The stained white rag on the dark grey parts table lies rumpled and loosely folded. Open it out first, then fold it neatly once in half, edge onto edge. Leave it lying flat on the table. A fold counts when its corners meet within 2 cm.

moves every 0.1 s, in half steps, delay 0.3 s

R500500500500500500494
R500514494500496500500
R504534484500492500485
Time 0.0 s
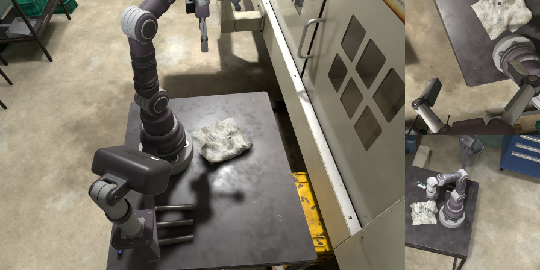C553 R501606408500600500505500400092e470573374

R508560473500484500500
R510582465500478500481
R512600458500472500500
R512612451500470500483
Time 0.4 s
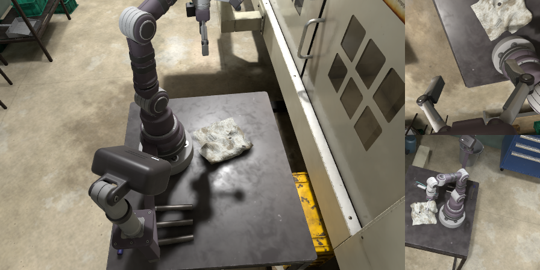C553 R501609407500600500507500400081e469573373

R512618449500468500500
R511620448500468500483
R511620446500468500500
R511622446500468500484
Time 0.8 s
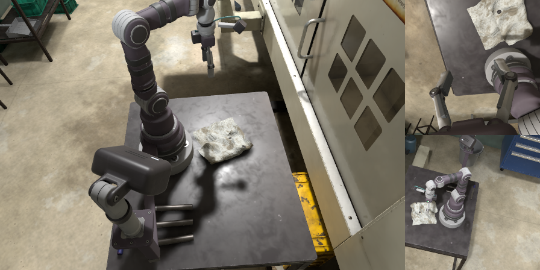C553 R503624401500600500521500402059e467572370

R513622445500468498500
R513620447500468498488
R511616448500472498500
R512610449500476498500
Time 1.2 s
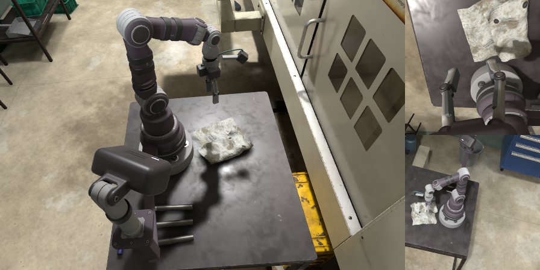C553 R505643393499600501538501407038e468572371

R511596454500482498500
R509580461
R508556473
R504532484
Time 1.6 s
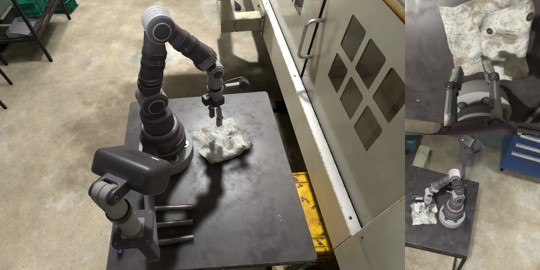C553 R507661385500600501551501414030e479574376

R502514493498500500500
hold
hold
R500500500500500500500
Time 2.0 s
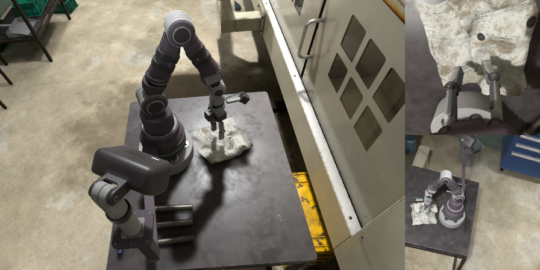C553 R508670380500600500554500416030e489579378

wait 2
R500508500
R500522500
R500532500
R500538500
R500534500
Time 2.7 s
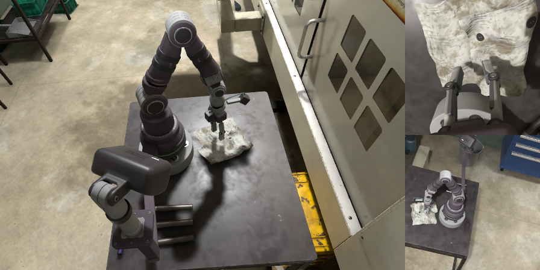C553 R508671380500600500554500416030e490579378

R500530500
R500522500
R500516500
hold
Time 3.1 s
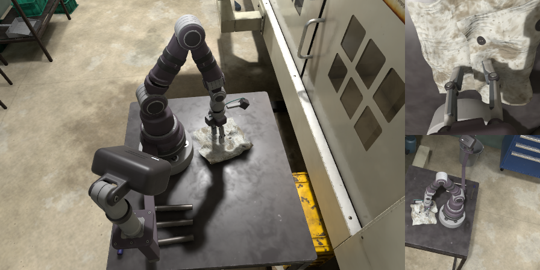C553 R508676380500600500554500416030e495583380

hold
hold
R500502500500500500490
R500502500500500500490
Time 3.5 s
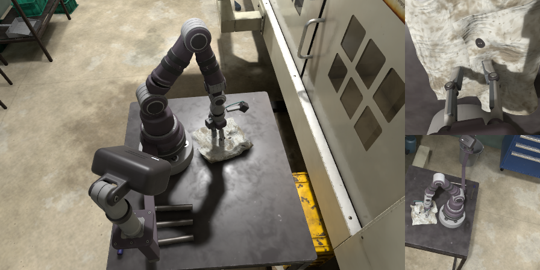C553 R508679380500600500554500416030e497585381

R500500500500500500490
R500502500500500500490
R500502500500500500490
R500502500500500500492
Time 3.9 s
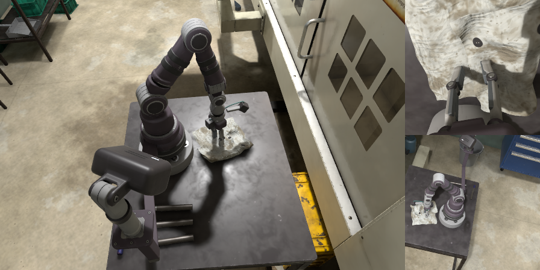C553 R508679380500600500554500416022e497585381

R500502500500500500494
hold
hold
R500502500500500502495
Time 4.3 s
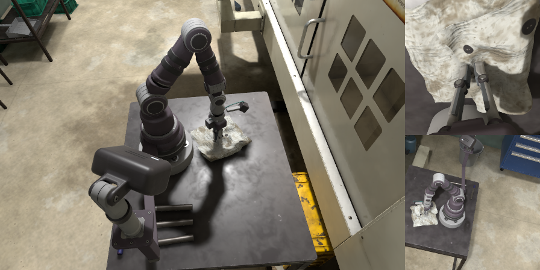C553 R508679380501600500554499416006e497585381

hold
hold
hold
hold
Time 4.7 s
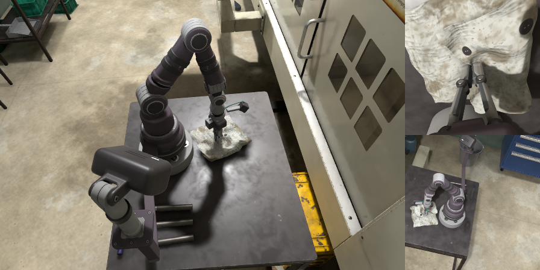C553 R508679380500600500554500416002e497585381

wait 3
R500486500
R501468498
R506442490502500501500
R513424478505502503500
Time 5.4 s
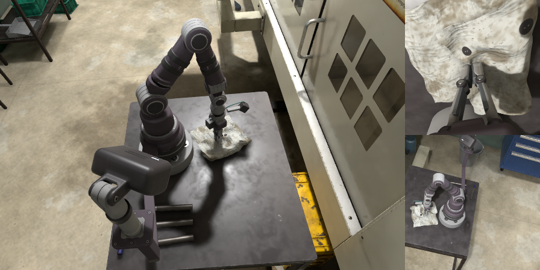C553 R508679380500600500554500416002e497585381

R525412461509504504500
R539410441514506507500
R552422421517508508500
R562444404517510510500
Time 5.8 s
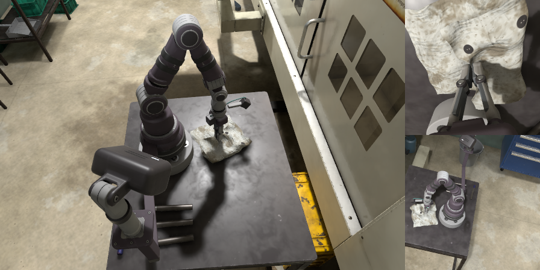C553 R509672379499600501554501416002e492580378

R566474394517508508500
R567506390515508509500
R562538395515508509500
R556564403515508509500
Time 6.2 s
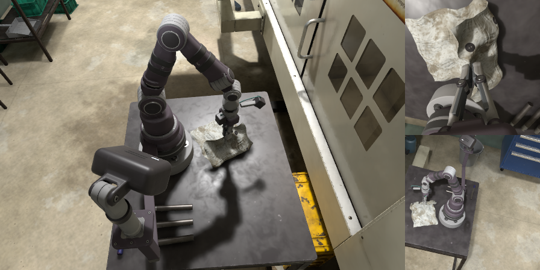C553 R516660369495599509550510414002e487577371

R546580420514508507500
R536584439512506505500
R526574458
R518560473504502501528
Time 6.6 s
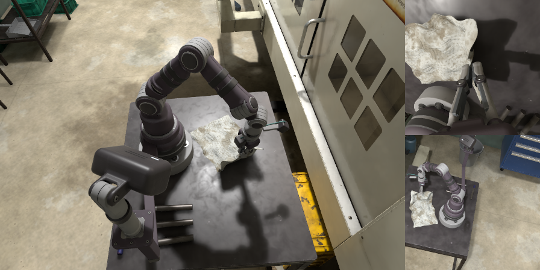C553 R526663353491598517545520413002e499586361

R511538487
hold
hold
hold
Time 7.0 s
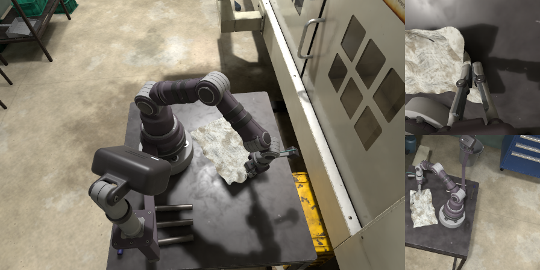C553 R531674344488597523543525413003e506599352

hold
hold
hold
hold
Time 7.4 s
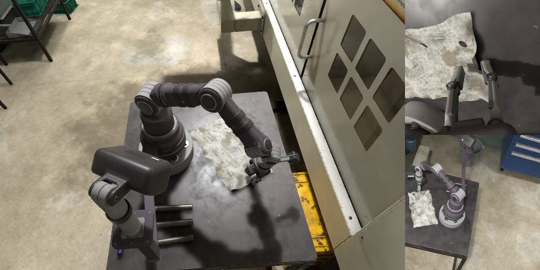C553 R531677344489597523542526413030e506601351

R502480493
R505458488498500499500
R500444500488498493500
R491444521477496489500
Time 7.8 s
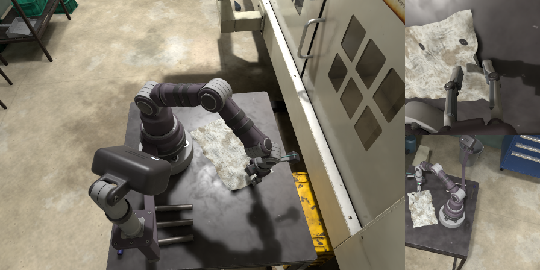C553 R531677344489597523542526413030e506601351

R476452545467494484500
R467460564465494482500
R453474582471494485500
R443486599481496490500
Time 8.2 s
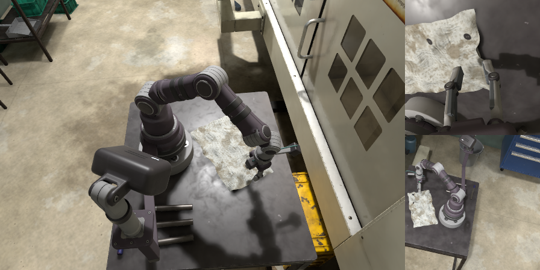C553 R531669344492598516544518412030e504595354

R437496609
R434500614496498499500
R435502616
R435504616
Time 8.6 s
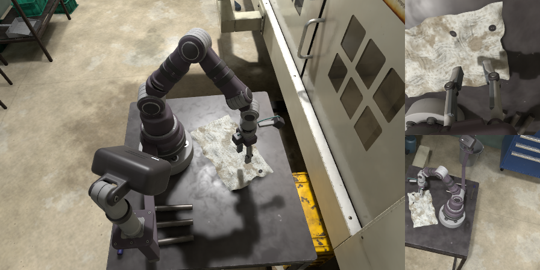C553 R525665357500600501547501412030e497583369

R435504618
R435506618
R437514611
R443522601
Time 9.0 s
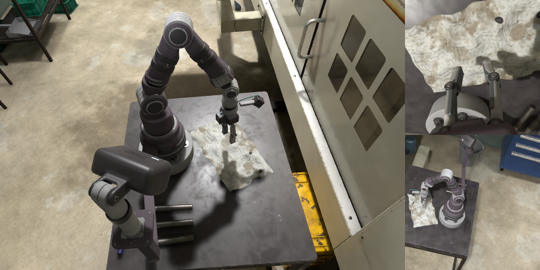C553 R515665375501600499548499412030e489578376

R451528585
R463530567
R476524543
R486514524
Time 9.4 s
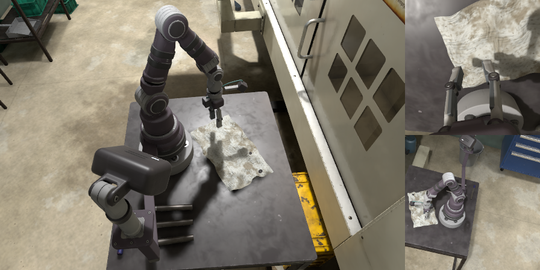C553 R506667392501600499548499412030e485577381

hold
hold
hold
hold
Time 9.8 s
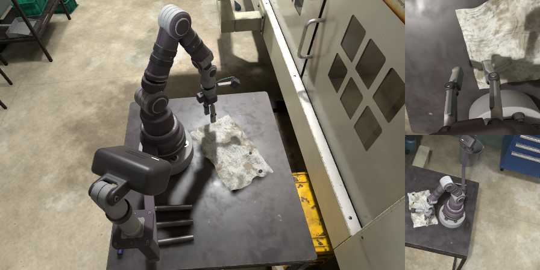C553 R502670399500600500548499412030e486580386

R500514500
R500526500
R500538500
R500538500
R500534500
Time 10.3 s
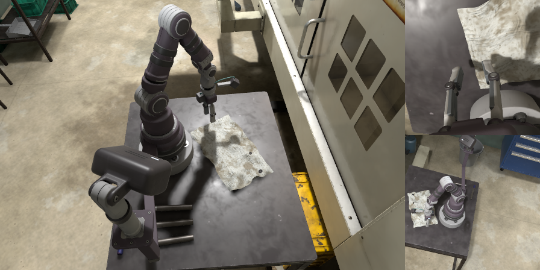C553 R502671399500600500548500412030e486580387

R500528500
R500520500
R500512500
hold
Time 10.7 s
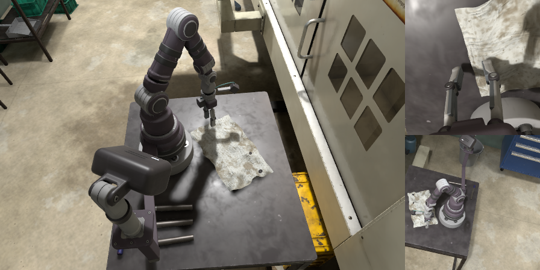C553 R502676399500600500548500412030e490584390

hold
R500502500
R500502500500500500470
hold
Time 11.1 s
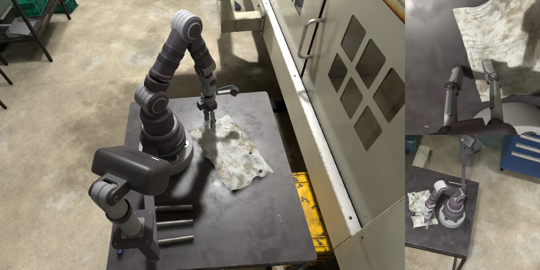C553 R502679399500600500548500412030e492586391

hold
hold
hold
R500502500
hold
